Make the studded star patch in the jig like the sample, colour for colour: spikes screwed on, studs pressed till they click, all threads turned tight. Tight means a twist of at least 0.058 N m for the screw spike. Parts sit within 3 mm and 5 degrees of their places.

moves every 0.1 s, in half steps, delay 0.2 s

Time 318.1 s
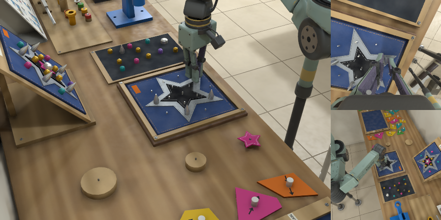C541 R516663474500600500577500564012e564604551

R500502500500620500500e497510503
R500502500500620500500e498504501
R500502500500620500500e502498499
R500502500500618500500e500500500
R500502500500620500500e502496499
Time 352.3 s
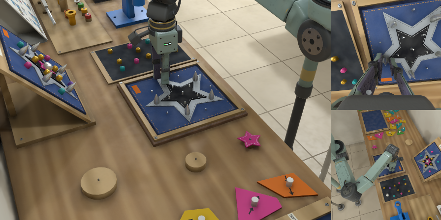C541 R495663472500600500540500408018e546617545

R500500500500382500500e502494499
R500498500500380500500e499496498
R500500500500378500500e499496498
R500500500500382500500
R500500500500378500500e503496501
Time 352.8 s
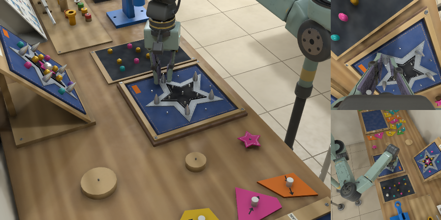C541 R495662472500600500600500496018e546616545

R500500500500380500500
R501500502501380502500e500504500
R498502501500380500500e502494499
R498500501500382500500
R500498500500382500500e500498500
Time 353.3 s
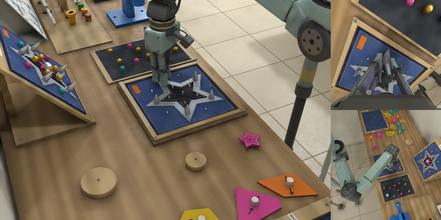C541 R495663472500600500547500588018e546617545

R500500500500378500500e500498500
R500500500501378502500
R499502498500388500489
R500502500500430500500
R500500500500472500500
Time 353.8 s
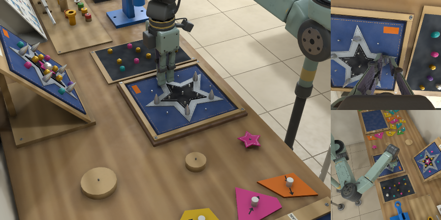C541 R495662472500600500443500582018e545618545

hold
hold
hold
R500498500500508500500
R500498500500550500500
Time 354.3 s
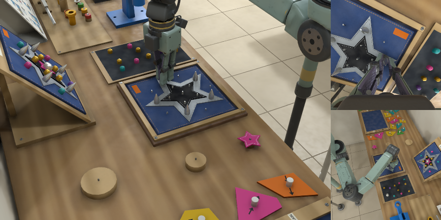C541 R495663472500600500427500568012e545621545

R500500500500594500500e510466499
R500500500500616500500
R501500502500620500500
R501500502500622500500
R500500500500620500500
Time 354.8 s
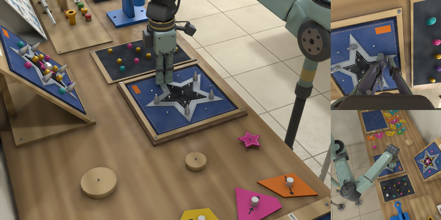C541 R495663472500600500486500599012e546615545

R500500500500618500500e515454493
R500500500500622500500e513462494
R500500500500622500500e506488498
R500500500500622500500e502498499
R500500500500620500500e498502501
